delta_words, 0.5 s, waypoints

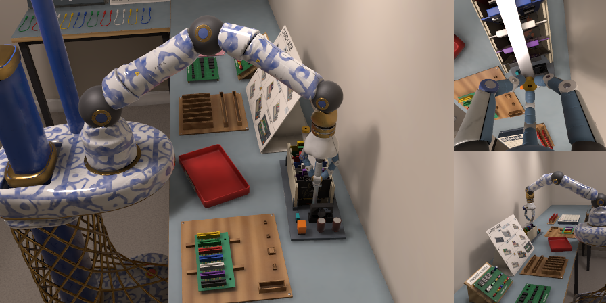R 217 858 950, 0 100 -1, 72 0 -69, 19, tips 0 -18 145, 14 8 145, -16 9 146. Base. Camera 1003, -2 63 78, 100 3 0

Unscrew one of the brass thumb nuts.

R up 1 tipaway 1 ccw 60 close 15t500510495i487493493m514492492 B500500500
